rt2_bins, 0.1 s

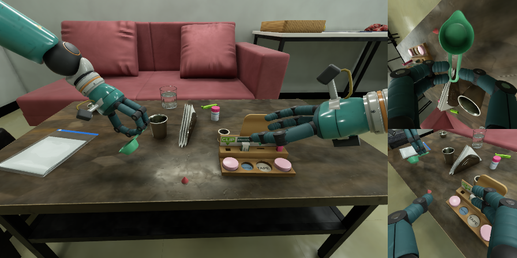R 494 -55 159, 38 77 -51, 89 -46 -3, 67, tips 0 -43 146, 12 41 147, -12 42 147. L 505 249 97, 6 -63 -77, 17 77 -61, 13, tips 0 18 130, 12 -12 131, -12 -12 131. Base. Head 14 32. Camera 172 21 340, 83 20 -52, 24 -97 0

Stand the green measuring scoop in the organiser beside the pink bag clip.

0 131 149 129 138 124 141 118 128 128 128 128 128 128 128 128 128 129 125 130 116 147 146 255 128 128 128 128 128 128 128 128 128 128 128 128 128 128
